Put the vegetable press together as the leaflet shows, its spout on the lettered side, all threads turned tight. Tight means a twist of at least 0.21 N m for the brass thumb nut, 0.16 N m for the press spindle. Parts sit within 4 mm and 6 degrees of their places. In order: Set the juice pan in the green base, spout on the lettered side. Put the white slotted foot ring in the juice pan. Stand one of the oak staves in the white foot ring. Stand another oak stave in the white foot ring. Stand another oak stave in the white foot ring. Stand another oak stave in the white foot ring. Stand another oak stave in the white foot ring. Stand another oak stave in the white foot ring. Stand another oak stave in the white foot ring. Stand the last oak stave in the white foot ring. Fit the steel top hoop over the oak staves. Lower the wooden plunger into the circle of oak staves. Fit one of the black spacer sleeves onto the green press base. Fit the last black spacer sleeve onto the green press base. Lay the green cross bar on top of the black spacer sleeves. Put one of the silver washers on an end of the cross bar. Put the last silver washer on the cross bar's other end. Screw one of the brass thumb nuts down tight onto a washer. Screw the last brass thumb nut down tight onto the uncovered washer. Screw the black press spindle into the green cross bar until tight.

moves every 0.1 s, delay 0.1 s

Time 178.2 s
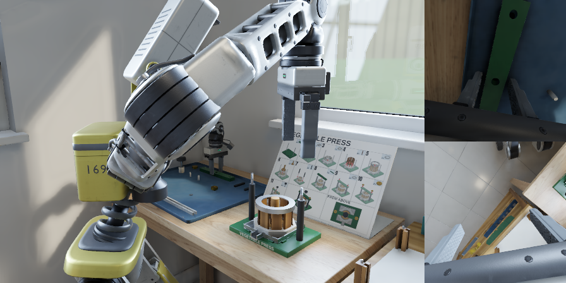C513 R534535393500600500497500600110e488513348 L503630651501600500424500436044e465549596

hold
hold
hold
L500500500500500500460
L500500500500500500460
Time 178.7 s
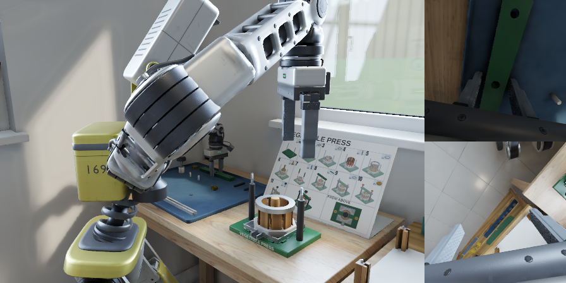C513 R534535393500600500497500600110e488513348 L503632651501600500423500436044e466550596

L500500500500500500460
L500500500500500500490
L501495499500500500490
L502486496500500500490
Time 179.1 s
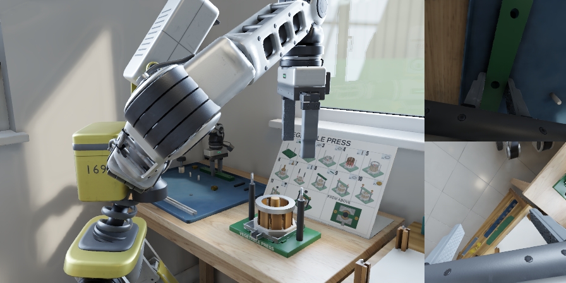C513 R534535393500600500497500600110e488513348 L503632651500600500423500436032e466550596

L503481489
L505480478
L508480468
L511480460
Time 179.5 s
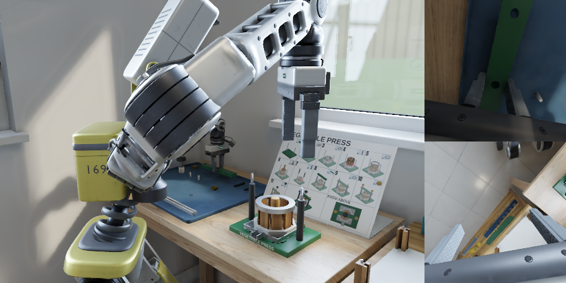C513 R534535393500600500497500600110e488513348 L505624644500600500423500436032e458547596

L512480455
L513481453
L513482452499499500500
L513482451e492501500
